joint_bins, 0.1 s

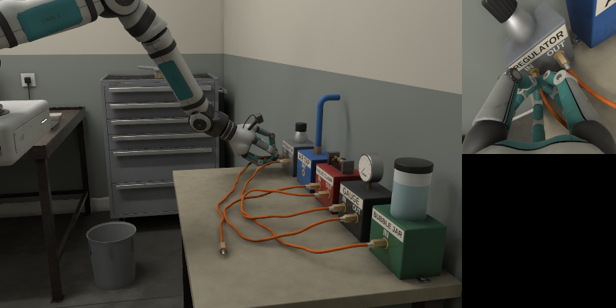R joints -32 61 85 56 -35 147, 772 307 45, 86 -2 -51, -51 0 -86, 5, tips 0 -9 140, 10 -4 143, 8 7 143, -8 8 143, -10 -4 143. Torso joints 685. Base. Camera 410 -898 384, 18 95 -26, 98 -19 0

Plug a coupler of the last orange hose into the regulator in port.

128 128 127 129 129 127 40 128 128 128 128 128 128 128 128 128 128 128 128 128 128 128 128 128 128 128
